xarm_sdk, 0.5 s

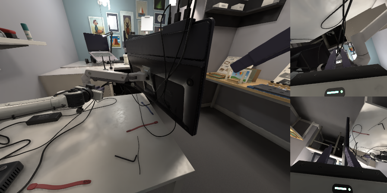R 437 -208 371, 72 21 -66, -42 89 -18, 56. L 724 378 168, 97 16 -19, -11 96 24, 20. Base. Head 7 26. Camera 161 11 399, 89 11 -44, 12 -99 0
right.set_servo_cartesian([437.0, -208.0, 371.4, -164.8, 46.8, -143.6])
right.set_gripper_position(371)
left.set_servo_cartesian([723.8, 378.2, 167.8, 128.6, 71.9, 136.5])
left.set_gripper_position(132)
base.move(0.0, 0.0, 0.0)
head.move(7.0, 25.8)

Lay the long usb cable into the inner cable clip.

right.set_servo_cartesian([436.8, -207.9, 371.5, -164.8, 46.8, -143.6])
left.set_servo_cartesian([681.1, 375.3, 185.3, 155.4, 76.9, 161.2])
left.set_gripper_position(172)
base.move(-0.1, 0.0, 0.0)
